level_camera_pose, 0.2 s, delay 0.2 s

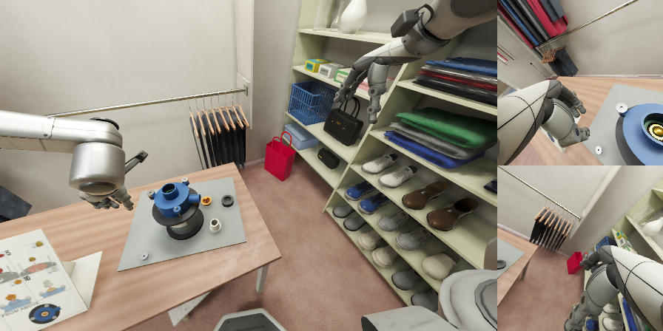R 261 172 400, 0 100 0, -13 0 99, 104, tips 9 -10 133, 25 112 135, 7 113 135, -11 113 131. L -374 420 283, 2 100 6, 95 0 -30, 28, tips 15 -29 134, 25 -73 135, 7 -73 135, -11 -44 71. Base. Camera 699, 0 68 73, 100 0 0
R565543350500600500487500599104t500500500i500500500m500500500r500500500 L407605321502600506595500470028t500500500i500500500m500500500r500500500 B500500500

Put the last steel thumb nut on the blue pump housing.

L405606316500600505600500501028
